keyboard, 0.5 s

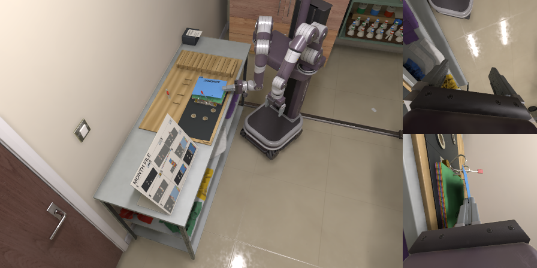R 60 1405 1369, -100 7 -4, -7 -99 -8, 1. L 351 1369 1142, 0 100 0, 65 0 -76, 94. Base. Camera 1482, -5 81 58, 100 6 0

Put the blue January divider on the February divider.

R> a2 f12 s7 x1
